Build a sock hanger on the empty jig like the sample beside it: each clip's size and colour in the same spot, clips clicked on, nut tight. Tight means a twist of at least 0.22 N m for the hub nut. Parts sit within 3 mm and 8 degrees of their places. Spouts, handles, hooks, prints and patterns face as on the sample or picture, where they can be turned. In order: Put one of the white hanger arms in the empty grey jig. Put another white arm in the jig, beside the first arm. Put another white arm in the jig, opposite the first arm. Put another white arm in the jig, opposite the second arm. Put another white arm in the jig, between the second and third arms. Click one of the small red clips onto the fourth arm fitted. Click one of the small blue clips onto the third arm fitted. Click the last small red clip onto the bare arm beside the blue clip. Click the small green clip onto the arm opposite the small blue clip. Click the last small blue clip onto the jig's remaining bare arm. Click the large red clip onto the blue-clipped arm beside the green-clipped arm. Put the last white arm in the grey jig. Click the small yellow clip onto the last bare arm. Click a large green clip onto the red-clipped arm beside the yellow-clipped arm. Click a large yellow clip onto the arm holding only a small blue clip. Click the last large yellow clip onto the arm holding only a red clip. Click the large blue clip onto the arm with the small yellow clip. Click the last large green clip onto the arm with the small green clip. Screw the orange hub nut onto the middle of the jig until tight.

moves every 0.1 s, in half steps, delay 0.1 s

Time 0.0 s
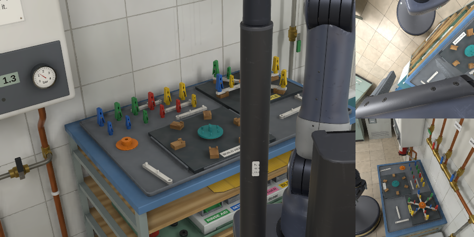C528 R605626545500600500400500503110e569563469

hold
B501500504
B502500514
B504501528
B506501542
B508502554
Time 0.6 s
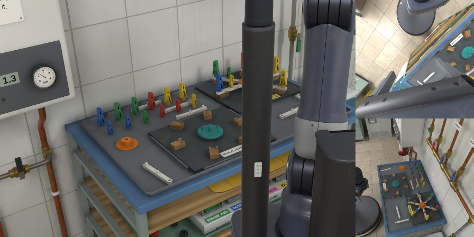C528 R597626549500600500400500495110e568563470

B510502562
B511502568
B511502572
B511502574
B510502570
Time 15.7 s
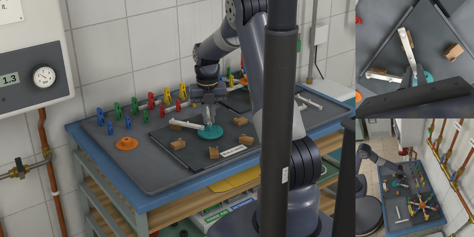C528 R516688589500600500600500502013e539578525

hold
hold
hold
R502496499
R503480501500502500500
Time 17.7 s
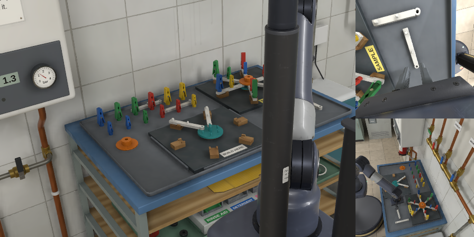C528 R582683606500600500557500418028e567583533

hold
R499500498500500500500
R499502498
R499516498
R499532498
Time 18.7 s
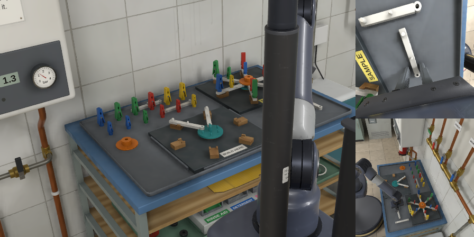C528 R582694606500600500557500418025e568587538

R499504498
R499500498
hold
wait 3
R498480497500502500500
R492462493500508500500
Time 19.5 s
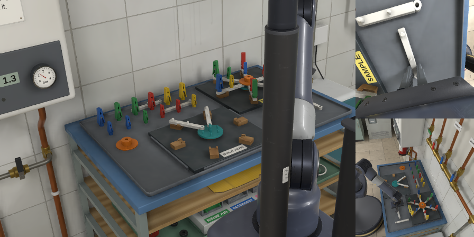C528 R582693606500600499557499418013e568587537

R465456478502520499500
R436460458500534500500
R411468442500550500500
R399480433500560500500
R392484429501566502500
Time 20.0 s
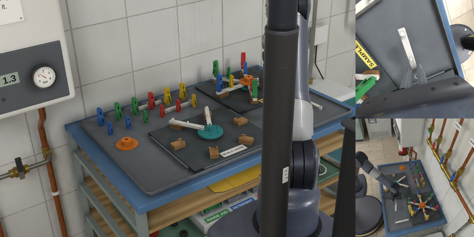C528 R563684594501600500523500403013e558576525

R395486430499570503500
R395486430498568501500
R396486432498564501500
R407490439499554503500
R424496449499542503500
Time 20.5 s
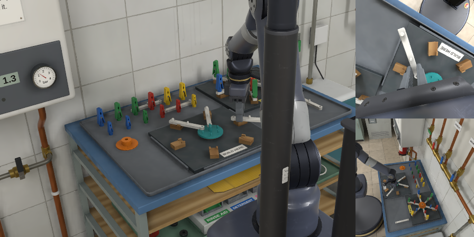C528 R535680576500600500465500406013e549570511

R446512464500528500500
R471524480500516500500
R489518492
hold
hold
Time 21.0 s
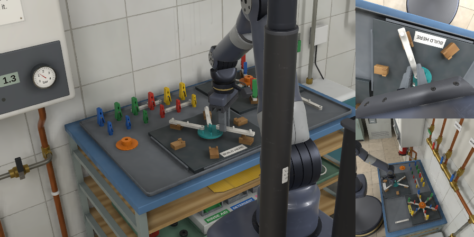C528 R527684571500600500452500412013e546570510

hold
R500502500500502500500
R502506499
R502510499
R503510501
R501510502
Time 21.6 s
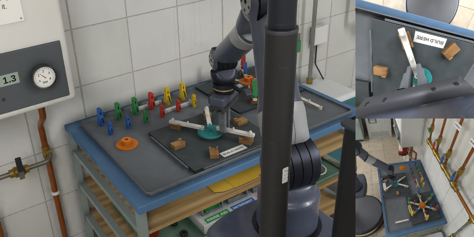C528 R527685571500600500451500413013e545570511

R500510500
R502510499
R502504499
hold
hold
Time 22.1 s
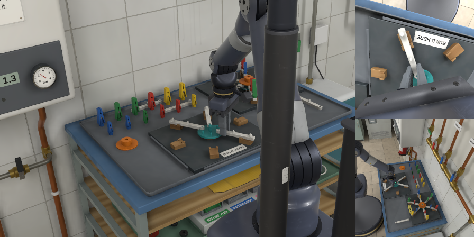C528 R527688571500600500451500413013e545571512

R500500500500500500512
hold
hold
hold
R502488499
R502470499
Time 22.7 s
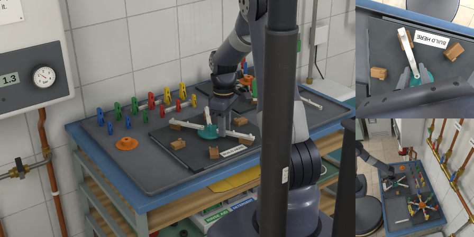C528 R527687571500600500451500413025e545570512

R519460510500504500500
R549464527500508500500
R577478544500512500500
R597494556500516500500
R607502562500518500503
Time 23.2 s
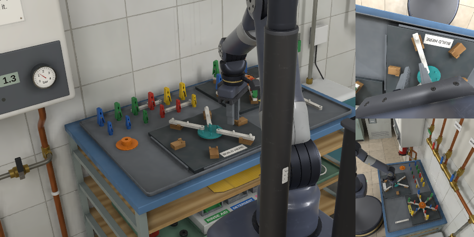C528 R539680578500600500445500416025e551570513

R610504563500520500500
R607506562500522500500
R606506563502522499500
R608504563501522497500
R610504563499522498500
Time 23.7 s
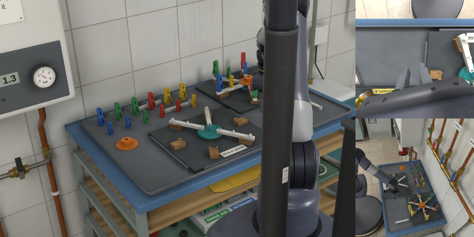C528 R569681595499600500430499429028e562577526

R610506563500522500500
R607506562502522499500
R601504558501520497500
R595504555501516497500
R578502546502512499500
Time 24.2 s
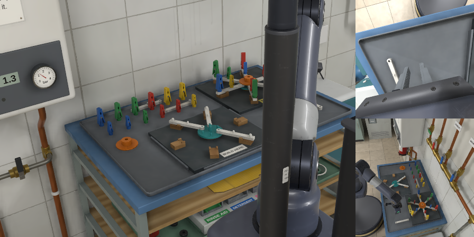C528 R598682612500600499417499444028e576591540

R563502536502508499500
R539500522500504500500
R516500507
R503498501
hold
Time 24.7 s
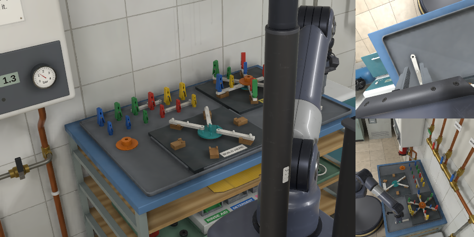C528 R610683619499600499414499448028e581598544

hold
hold
hold
R496498497
hold
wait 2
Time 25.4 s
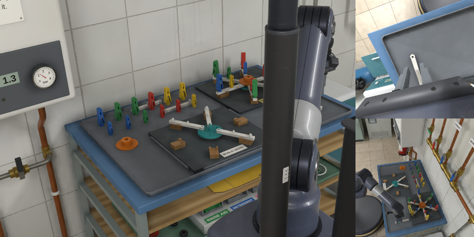C528 R610683619500600500414500448028e581598544

R499516498
R500534500502500499500
R500542500
R499538498
R501528497
R501516497500500500472
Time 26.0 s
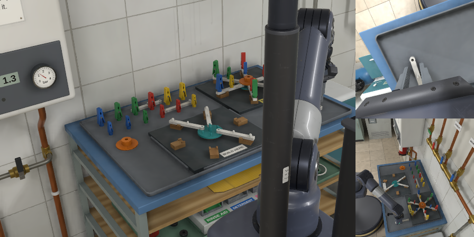C528 R610692619500600500414500448028e582601546

R499508498
R499504498
hold
hold
R499482498500498500500
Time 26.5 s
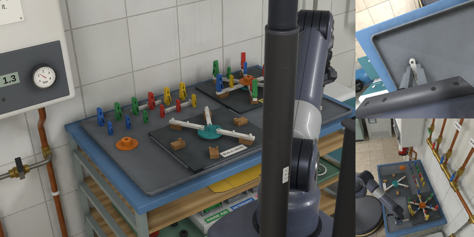C528 R610694619500600500414500448013e582601546

R493464495500492500500
R469456481500478500500
R441460464500462500500
R418470452500446500500
R406482442500434500500
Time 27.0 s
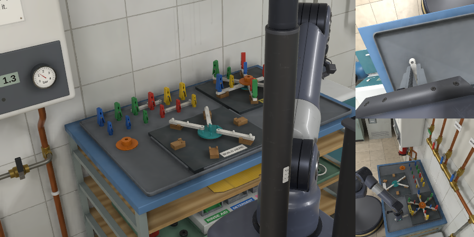C528 R601685614500600500427500431013e575590539

R401486441500428500500
R407486444500428500500
R411488446498426501500
R415490449498426501500
R417490450500426500500
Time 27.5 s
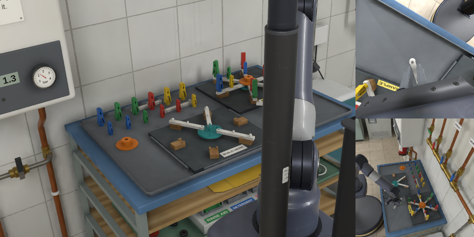C528 R576682599501600500487500401013e563578527

R420490451500426500500
R421488452498428501500
R422490454498428501500
R418490452498426501500
R417488450501426502500
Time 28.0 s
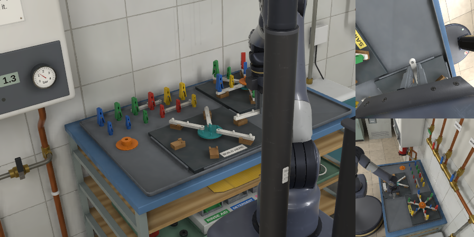C528 R553680586501600500554500416013e554572516

R416488448501428502500
R414488447498428501500
R408488446498428501500
R408492446498432501500
R417506450500442500500
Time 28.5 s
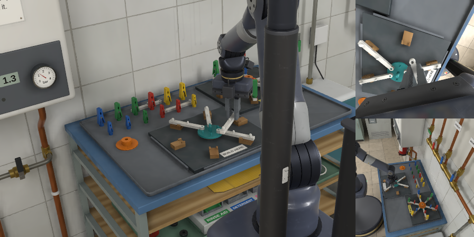C528 R529677572501600500595499470013e547568505

R435520461500456500500
R462532477499470503500
R486536492499482503500
R496524497
hold
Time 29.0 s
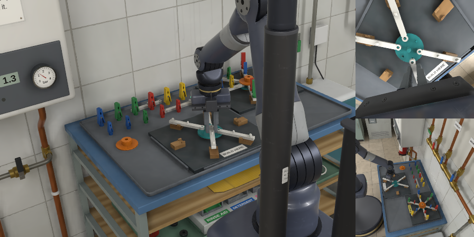C528 R516684565500600500600500502013e542569507

hold
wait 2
R503498501
R505500502
hold
hold
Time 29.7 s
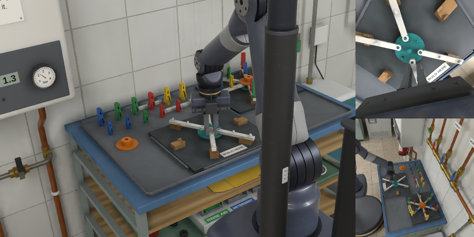C528 R517684565500600500600500501013e542569507

hold
R500500500
R500504500
R501508497
R501510497
R500510500
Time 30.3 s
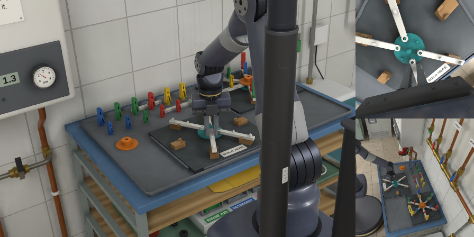C528 R517685565500600500600500501013e542569508

R500510500
R502508499
R502506499
hold
hold
R500500500
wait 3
R502500499500500500512
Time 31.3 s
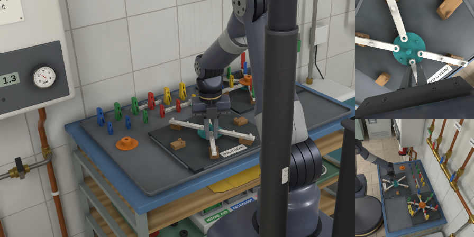C528 R517687565500600500600500501013e541570509

hold
hold
hold
R500494500
R501478502
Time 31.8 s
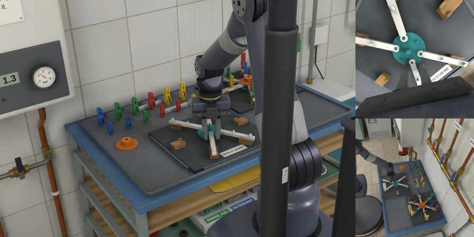C528 R517687565500600500600500501025e541570509

R496464509500504500500
R485460531500514500500
R470464558500524500500
R457478583500536500500
R449488597500544500496
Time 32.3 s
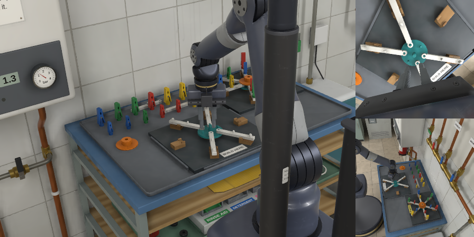C528 R512678574500600500599500488025e539572513

R447494602500548500500
R447494602500552500500
R447494602501554502500
R448494600501552502500
R447492602503552501500
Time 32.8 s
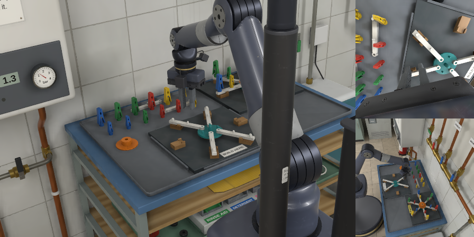C528 R497677602500600500582500443021e529588534

R448496600502548499500
R452502591503540501500
R463514573503532501500
R477528545501522502500
R488536523501514502500
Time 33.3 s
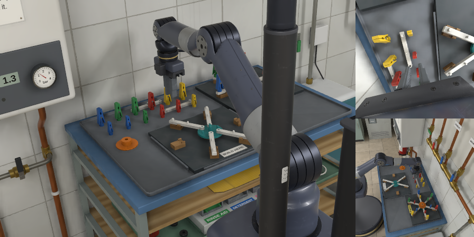C528 R485679626501600500555499416021e521613550

R498520508
hold
hold
R502498499500502500500
hold
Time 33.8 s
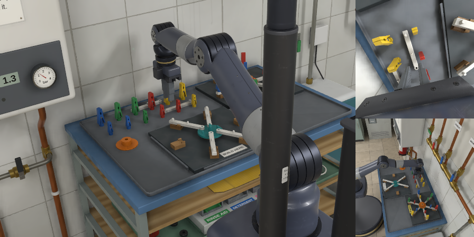C528 R484683628500600500551500414021e520615551

hold
R502516499
R502534499
R502542499500498500500
R502536499
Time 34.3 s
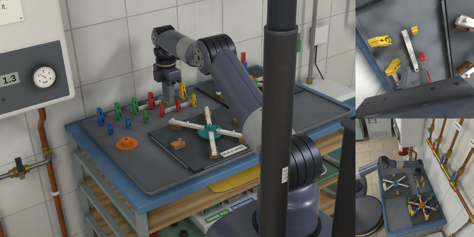C528 R484688628500600500551500414021e520617552

R501528497
R501518497501500502479
R502508499
R502504499
R502502499
